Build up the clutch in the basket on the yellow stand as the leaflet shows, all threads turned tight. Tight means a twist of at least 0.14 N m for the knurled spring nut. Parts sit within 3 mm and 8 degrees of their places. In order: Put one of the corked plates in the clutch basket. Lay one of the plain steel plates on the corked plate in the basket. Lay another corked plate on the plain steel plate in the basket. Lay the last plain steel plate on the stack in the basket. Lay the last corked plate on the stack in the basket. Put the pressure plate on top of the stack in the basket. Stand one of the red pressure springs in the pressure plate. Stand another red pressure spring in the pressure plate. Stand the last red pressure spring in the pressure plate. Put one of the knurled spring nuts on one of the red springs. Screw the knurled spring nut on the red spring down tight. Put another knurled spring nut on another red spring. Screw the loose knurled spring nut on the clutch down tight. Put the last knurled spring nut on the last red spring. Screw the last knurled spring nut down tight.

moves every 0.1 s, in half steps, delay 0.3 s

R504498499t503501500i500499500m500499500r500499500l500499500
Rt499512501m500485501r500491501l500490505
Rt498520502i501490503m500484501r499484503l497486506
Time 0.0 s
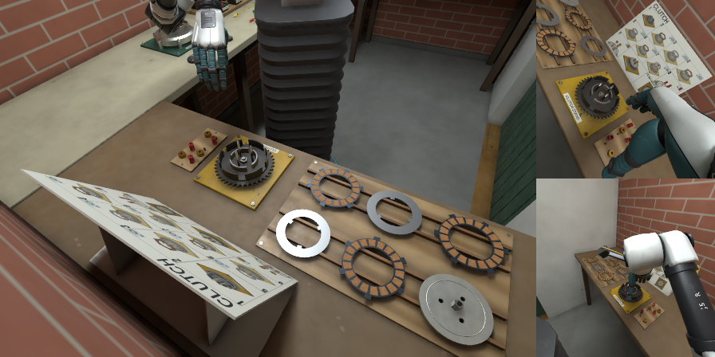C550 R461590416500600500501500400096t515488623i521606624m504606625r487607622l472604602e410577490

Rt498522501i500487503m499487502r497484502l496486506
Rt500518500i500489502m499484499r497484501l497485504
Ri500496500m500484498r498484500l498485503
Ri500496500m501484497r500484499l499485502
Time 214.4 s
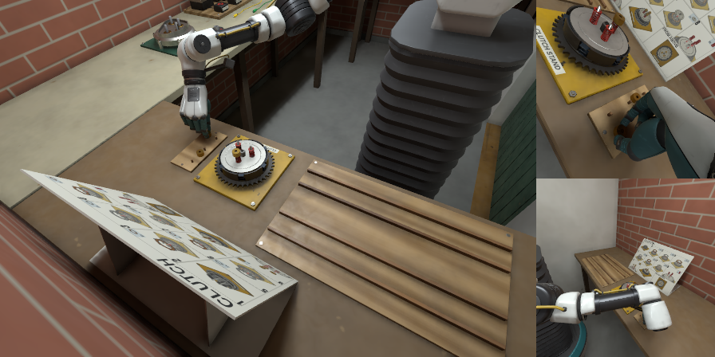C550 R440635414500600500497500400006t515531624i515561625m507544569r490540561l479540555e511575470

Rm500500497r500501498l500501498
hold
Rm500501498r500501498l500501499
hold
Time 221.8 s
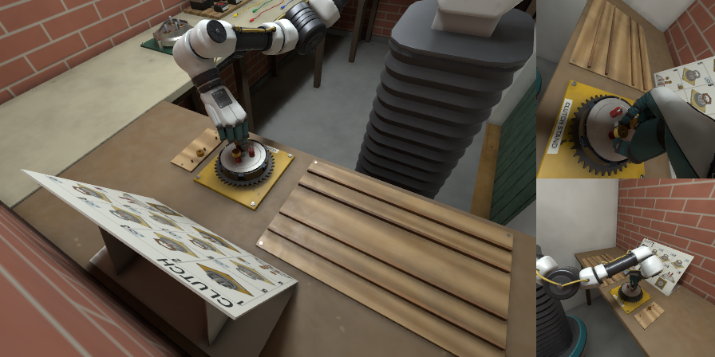C550 R469618383500600500563500422013t515527624i515566625m507543573r490540566l479539559e515578447

hold
hold
hold
Rt500504500i500495500
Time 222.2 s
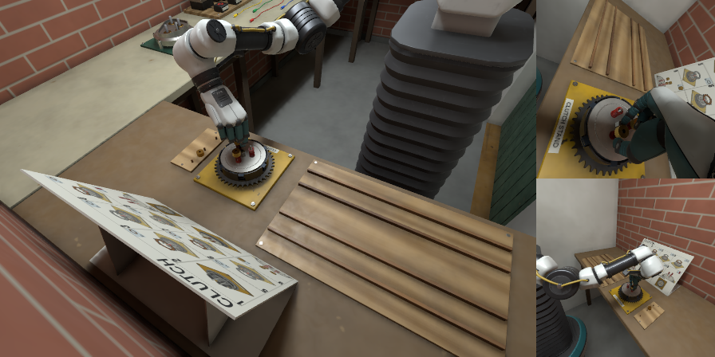C550 R469618384500600500562500422013t515527624i515566625m507544574r490540566l479539559e515578447

hold
R502498500t500501500i500498500
Rt501507498i501494498m500500499r500500499l500500499
Rt501516495i502485494m500500497r500500497l500500498
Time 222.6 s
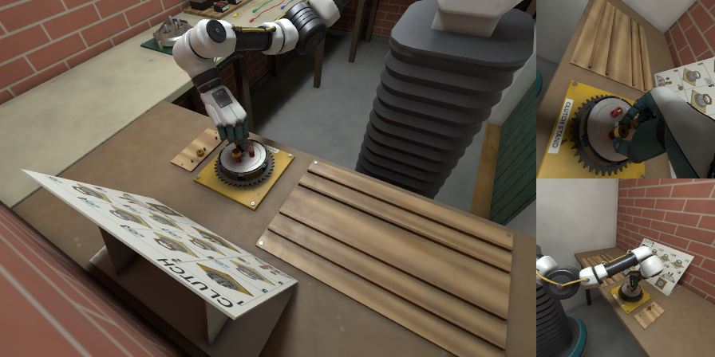C550 R469618384500600500562500422010t515528624i515563626m507544574r490540566l479539559e515578447

Rt502523492i504479491l501500497
R504496499500504500500t502526490i504477490m500500497r500500497
R502494500500538500500t503528488i505475488m500500497r500500497l501501497
R504496501500578500500t503532486i503472486m500500497r500500497
R504494501500602502500m500500497r500500497l500500498
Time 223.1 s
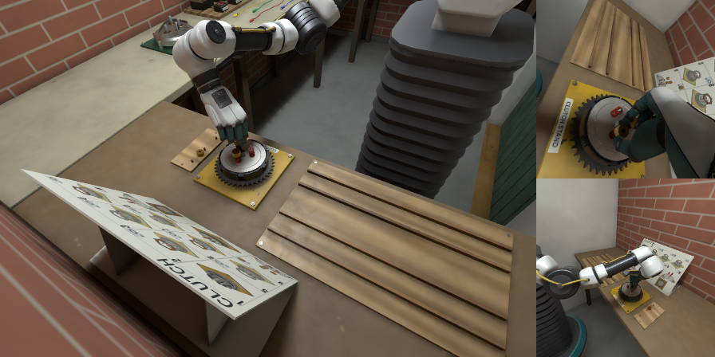C550 R468618384500600500562500422007t515530624i517560624m507544571r490540563l479539557e515578447

R502494500500608502500t503529487i505474487m500500497r500500497l500500498
R502494498498608500500t504526489i503475488m500500497l500500498
R502494498498610500500t506524491i503477490m500500497r499501498l500501498
R502494500500610500500t505523492i502479491m500500497
